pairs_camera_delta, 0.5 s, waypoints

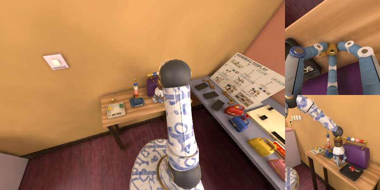R 134 43 835, 0 64 76, -74 -51 43, 25, tips 0 -20 147, 18 10 147, -17 10 147. Camera 675, 0 -66 -76

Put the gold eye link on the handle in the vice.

position x=+0 y=-1 z=+0 rotation rx=-0.3 ry=+0.0 rz=+0.3 grip=-22 thumb thumb_x=+0 thumb_y=+11 thumb_z=-3 index index_x=-13 index_y=-7 index_z=-5 middle middle_x=+14 middle_y=-7 middle_z=-5
